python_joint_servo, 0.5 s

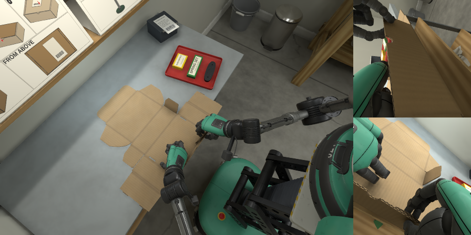R joints 14 14 -51 117 -15 -88 54, 391 3 64, 7 1 -100, 100 -4 7, 6, tips 15 38 122, 23 59 124, 6 59 123, -10 41 58, -22 41 53. L joints 22 51 -46 103 76 -32 -82, 467 135 19, 58 -8 -81, 4 100 -6, 70, tips 15 -4 124, 24 -90 125, 6 -89 126, -10 -41 66, -22 -39 59. Torso joints 314. Base. Camera 355 321 814, 20 -38 -90, -83 -55 5
right.servo_j([0.249, 0.250, -0.898, 2.045, -0.270, -1.542, 0.941])
right.gripper.move(0.006)
right.move_thumb(0.015, 0.038, 0.122)
right.move_index(0.023, 0.059, 0.124)
right.move_middle(0.006, 0.059, 0.123)
right.move_ring(-0.010, 0.041, 0.058)
right.move_little(-0.022, 0.041, 0.053)
left.servo_j([0.376, 0.896, -0.796, 1.802, 1.330, -0.567, -1.426])
left.gripper.move(0.070)
left.move_thumb(0.015, -0.004, 0.124)
left.move_index(0.024, -0.090, 0.125)
left.move_middle(0.006, -0.089, 0.126)
left.move_ring(-0.010, -0.041, 0.066)
left.move_little(-0.022, -0.039, 0.059)
torso.move(0.314)
base.move(0.000, 0.000, 0.000)

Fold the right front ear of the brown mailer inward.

right.servo_j([0.248, 0.248, -0.900, 2.043, -0.270, -1.541, 0.941])
right.gripper.move(0.000)
right.move_thumb(0.016, 0.045, 0.120)
right.move_index(0.023, 0.055, 0.123)
right.move_middle(0.006, 0.057, 0.122)
right.move_ring(-0.011, 0.043, 0.056)
right.move_little(-0.022, 0.042, 0.051)
left.servo_j([0.377, 0.883, -0.804, 1.777, 1.340, -0.571, -1.439])
left.gripper.move(0.068)
left.move_thumb(0.024, -0.006, 0.124)
left.move_index(0.026, -0.090, 0.125)
left.move_ring(-0.010, -0.041, 0.065)
left.move_little(-0.021, -0.039, 0.059)
